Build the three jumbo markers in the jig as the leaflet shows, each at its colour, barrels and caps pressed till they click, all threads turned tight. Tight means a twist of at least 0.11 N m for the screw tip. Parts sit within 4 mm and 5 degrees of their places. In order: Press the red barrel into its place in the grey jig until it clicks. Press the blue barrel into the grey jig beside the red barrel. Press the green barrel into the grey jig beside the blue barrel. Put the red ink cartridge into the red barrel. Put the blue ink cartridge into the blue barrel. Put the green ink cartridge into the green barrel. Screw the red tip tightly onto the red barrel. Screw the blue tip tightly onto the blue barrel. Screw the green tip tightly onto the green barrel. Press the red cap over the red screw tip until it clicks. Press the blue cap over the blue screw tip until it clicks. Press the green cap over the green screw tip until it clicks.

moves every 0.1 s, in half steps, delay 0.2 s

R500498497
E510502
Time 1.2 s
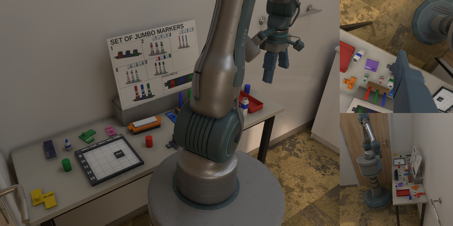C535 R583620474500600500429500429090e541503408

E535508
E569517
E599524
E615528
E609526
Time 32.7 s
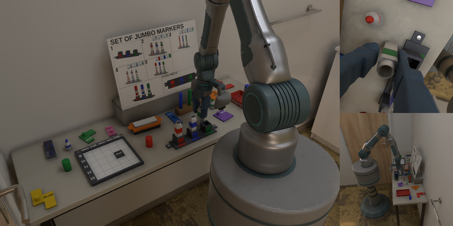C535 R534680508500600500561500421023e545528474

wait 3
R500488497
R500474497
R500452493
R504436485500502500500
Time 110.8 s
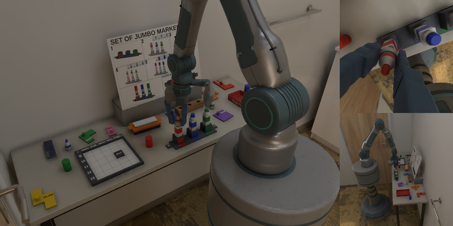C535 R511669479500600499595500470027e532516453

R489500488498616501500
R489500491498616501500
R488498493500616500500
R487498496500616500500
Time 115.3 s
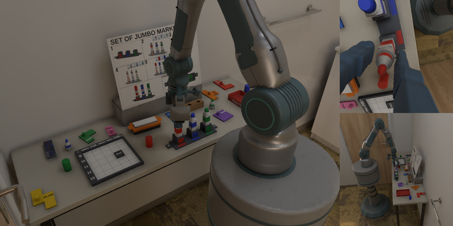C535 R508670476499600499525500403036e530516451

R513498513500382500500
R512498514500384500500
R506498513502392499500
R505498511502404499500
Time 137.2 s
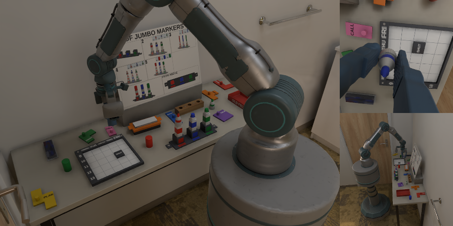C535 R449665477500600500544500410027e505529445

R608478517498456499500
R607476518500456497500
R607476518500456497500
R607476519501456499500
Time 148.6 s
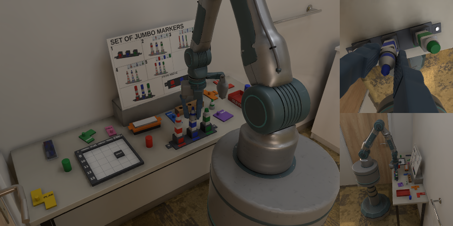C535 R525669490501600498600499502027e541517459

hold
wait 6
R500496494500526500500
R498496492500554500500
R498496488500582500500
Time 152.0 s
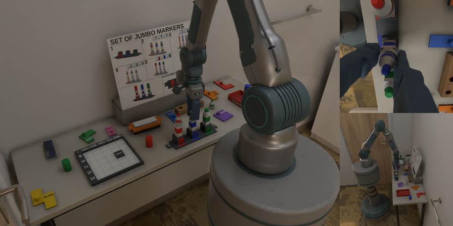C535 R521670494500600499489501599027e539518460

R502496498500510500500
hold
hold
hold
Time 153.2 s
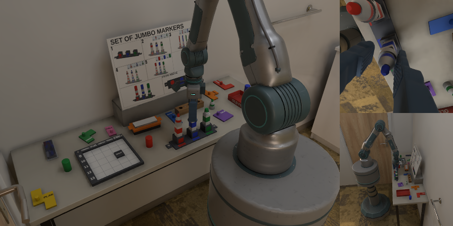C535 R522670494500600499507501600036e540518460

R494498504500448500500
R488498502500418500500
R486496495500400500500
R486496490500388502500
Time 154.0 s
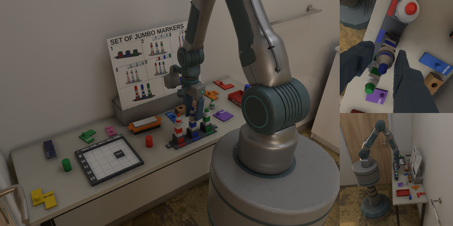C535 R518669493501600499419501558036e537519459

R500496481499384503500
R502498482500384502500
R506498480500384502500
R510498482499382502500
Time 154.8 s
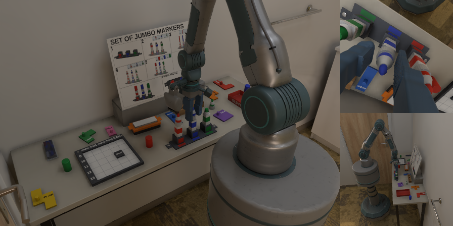C535 R519669487499600499448499415036e538517457

R518498499500384502500
R520498501500384500500
R517498505500382500500
R514498508500382500500
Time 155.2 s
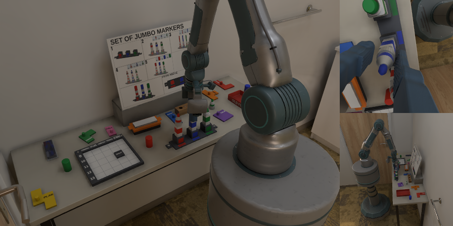C535 R523669486499600499526499403036e540516458

R512498510500384500500
R509498511500392500500
R505498511501404502500
R502498510501426502500
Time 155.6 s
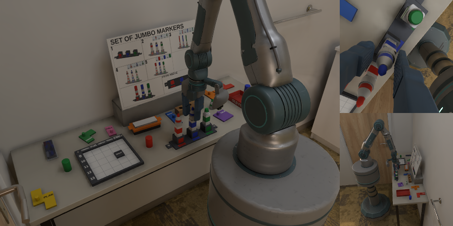C535 R525669488500600498588499453036e541517459

R498498507500448500486
R496498502500472500500
hold
hold
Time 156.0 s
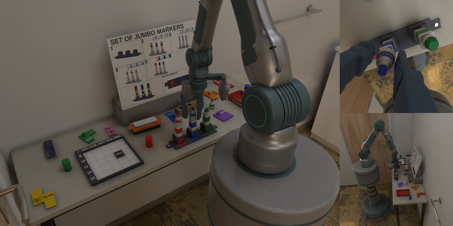C535 R525670491500600498600500499029e541517460

hold
R498496498500500500493
R498496498500500500504
hold
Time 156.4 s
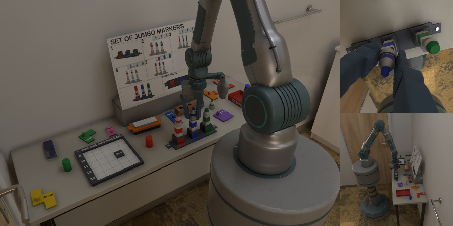C535 R525670491500600498600500501027e541517460

hold
hold
hold
hold
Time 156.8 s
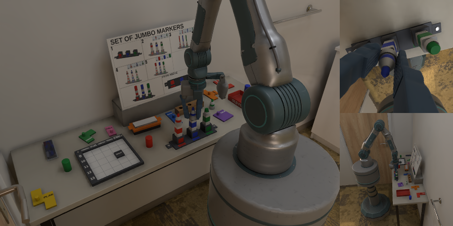C535 R525670491501600498600499501027e541517460

R500498494502526502500
R498498490502554500500
R497498488500582500500
R494498487500598500500
R492498488500610500500
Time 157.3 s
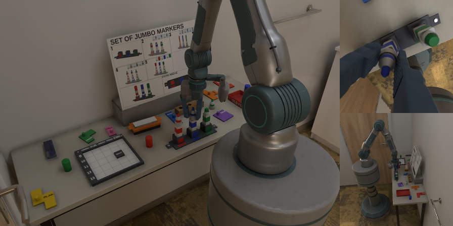C535 R525670489501600498595499469027e541517459

R489498488500614500500
R487498490500618500500
R486498492500618500500
R487498496500616500500
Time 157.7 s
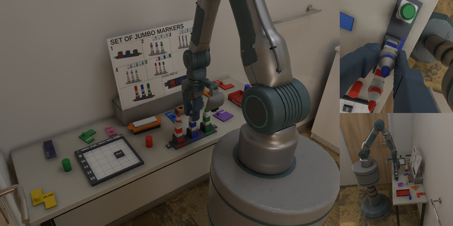C535 R523670487500600498545498410027e540517458

R486498498500616500500
R486498501500616500500
R486498504500618500500
R488498507502618499500
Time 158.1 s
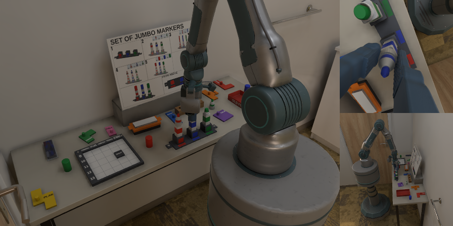C535 R521670487500600498465499406027e538517458

R489498509502616499500
R493498510500616500500
R495498511500616500500
R497498512502616501500
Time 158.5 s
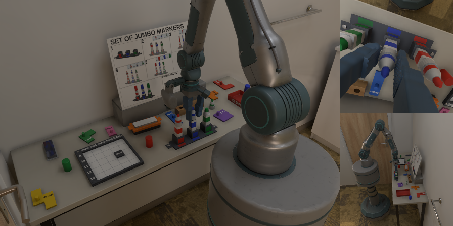C535 R519670489501600499407500462027e537518458

R502498513502616498500
R504498512502618500500
R507498511502618500500
R509498509502616499500
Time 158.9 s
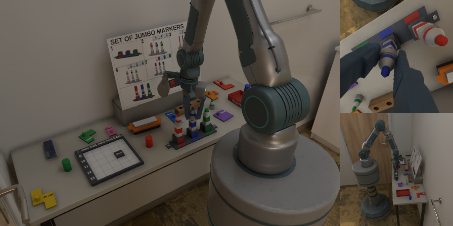C535 R519670492500600498409501542027e537519460

R510498507500614497500
R512498505501608498500
R512498503501596498500
R511498499501574498500
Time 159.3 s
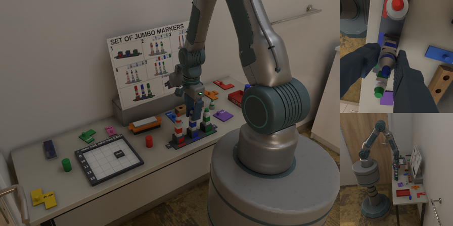C535 R520670494500600499467502594027e539519461

R508498499500554498510
R504498498500528500509
R502498496500510500500
hold
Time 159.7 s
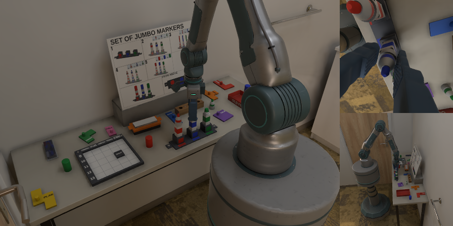C535 R522670494500600499507501600037e540519461

hold
hold
R496498502500474500500
R492498505500446500500
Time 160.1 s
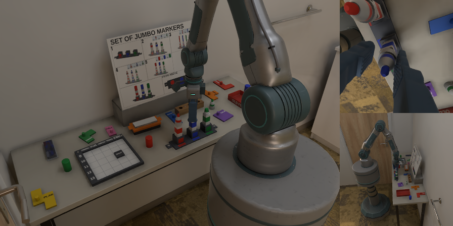C535 R522670494500600498507502600036e539519461

R488498500500418500500
R486496495502400502500
R486496490501390502500
R486496487501386503500
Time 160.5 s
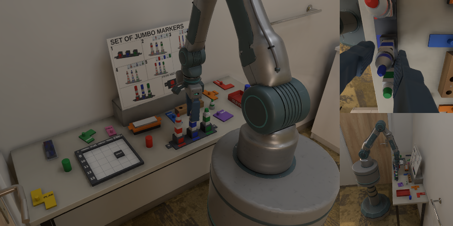C535 R520670494501600499458501591036e538519461

R489498485499384502500
R492498483499382501500
R496498481499382503500
R499498479501384502500
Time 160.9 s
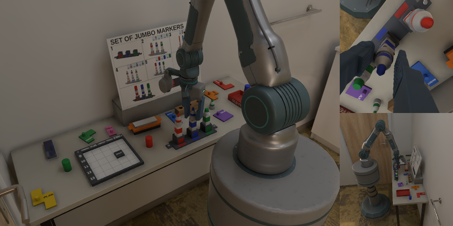C535 R517670492500600499405501531036e537519459

R504496479500384502500
R506498482500384502500
R509498484499382502500
R512498486499382502500
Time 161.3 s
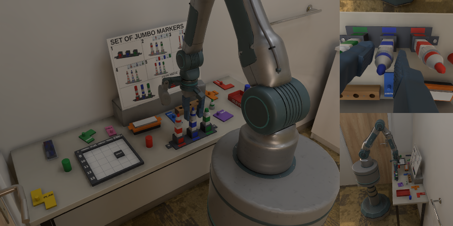C535 R518670488499600499412499452036e537518458

R515496489500382500500
R518498491500384500500
R517498494500384500500
R518498498500384500500
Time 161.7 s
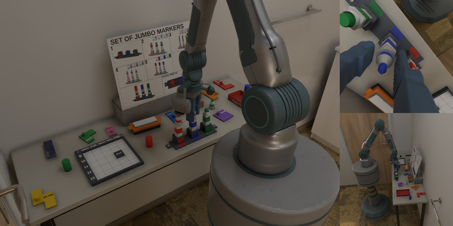C535 R520670486500600499476499403036e538517457

R518498503500382502500
R517498505500382502500
R514498508500384500500
R512498510500386500500
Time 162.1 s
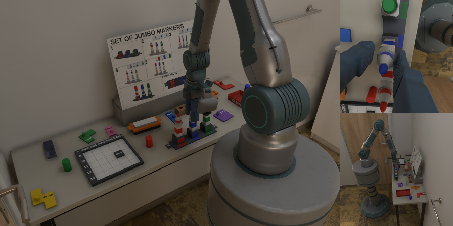C535 R524670487499600498555499416036e540517458

R509498511500392500500
R505498511501404502500
R501498508501424502500
R498498507500446500484
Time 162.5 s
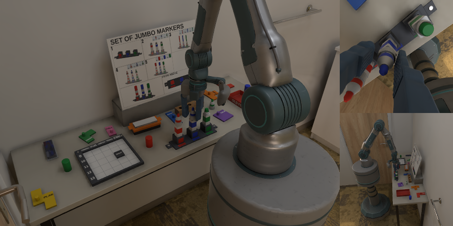C535 R526670490500600498597499477036e541517460

R496498502500472500500
R498498498502490500500
R500498498
hold
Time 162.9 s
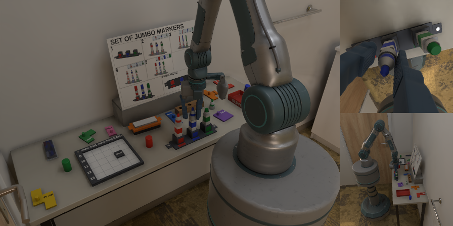C535 R525670491501600498600500502027e541518460

hold
hold
R500496498500500500490
hold
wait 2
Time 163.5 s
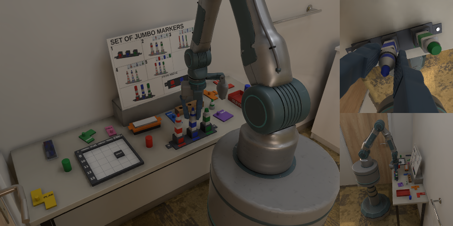C535 R525670491501600498600499502026e541518460

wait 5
R500496496500526500500
R498496492500556500500
R498496488500586500500
R494496487502604500500
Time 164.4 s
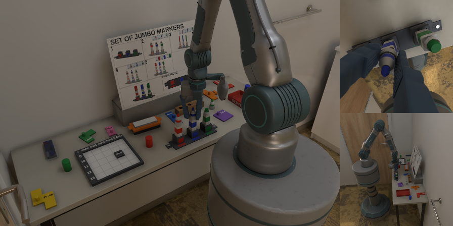C535 R525670490501600498599499484026e541517460

R491496486502616499500
R489498488500620500500
R486498491500622500500
R485498494500622500500
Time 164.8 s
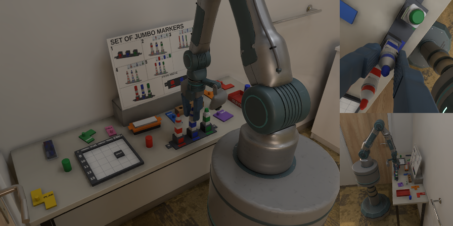C535 R524670488500600499559499419026e540517459

R486498496500622500500
R486498499500622500500
R486498502500622500500
R487498505500620500500
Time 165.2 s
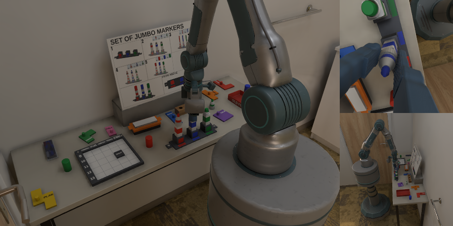C535 R521670487500600499478499403026e538517458

R488498508500620500500
R490498510500622500500
R494498510502622501500
R496498512502622501500
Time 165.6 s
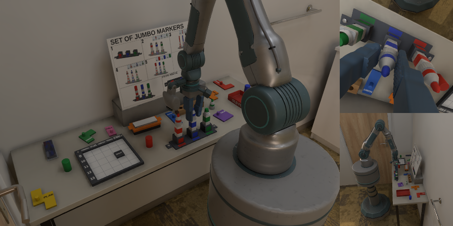C535 R519670489501600498412500453026e537518459

R499498512502622501500
R501498512502622500500
R506498511502622500500
R508498510502620499500
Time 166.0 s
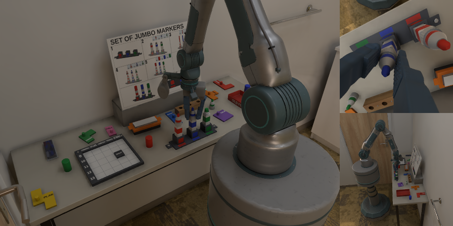C535 R519670492500600499411501545026e537519460

R510498508502610499500
R509496506501596499500
R508496503500578500500
R506496501500562500500
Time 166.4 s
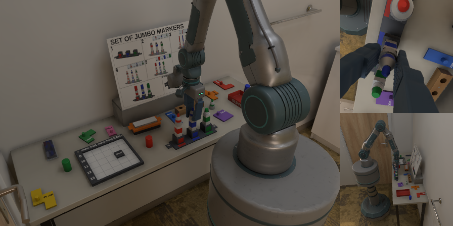C535 R520670494501600499458501591026e538519461

R506496500500550500500
R504496499500540498500
R504496499500528500500
R502498498500516500500
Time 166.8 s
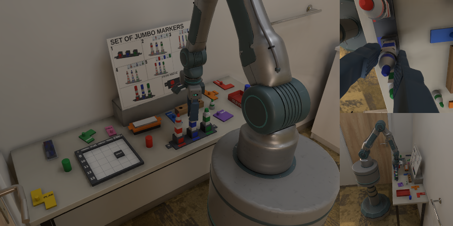C535 R521670494500600499493501600027e539519461

R502498500500510500500
R500498500500508498500
R500498500500510500500
R500498500500510500500
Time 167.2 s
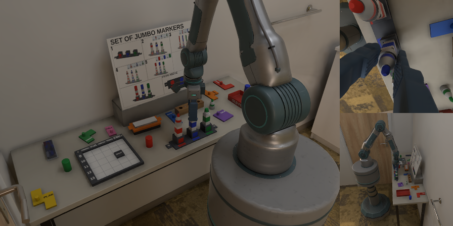C535 R522670494501600499502501600027e539519461

hold
hold
hold
R500498498500500500500
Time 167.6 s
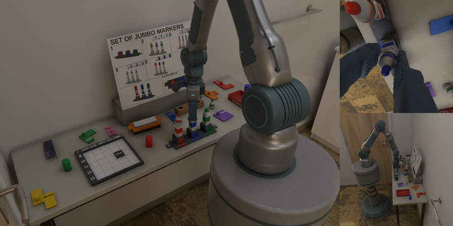C535 R522670494501600499506501600027e539519461

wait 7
R500498498500500500510
R500498498500502500509
hold
hold
R502496498
hold
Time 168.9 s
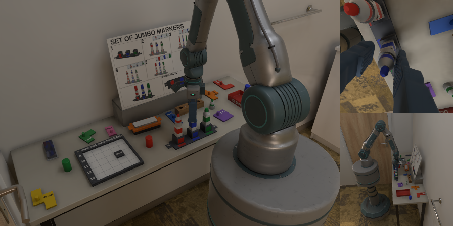C535 R522670494501600499506501600036e539519461

hold
R500498498
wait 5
R500500498
hold
hold
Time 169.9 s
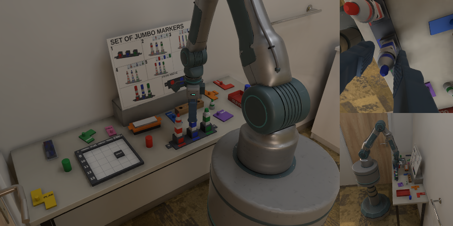C535 R522670494501600498506502600036e539519461

hold
R502488500
R502474502
R500450502
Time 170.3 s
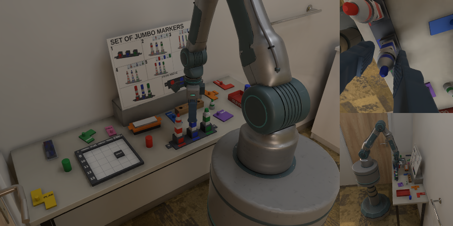C535 R522669494501600498506501600036e539519461

R502430500500496500500
R507414510502478500500
R513416521500454500504
R520450538500428502500
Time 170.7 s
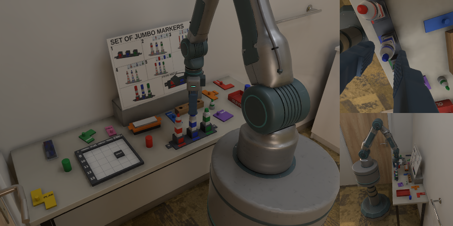C535 R522658495501600499501501600036e544512452

R526492550500410502500
R531520554500400500500
R532526554500398500500
R531524551502398501500
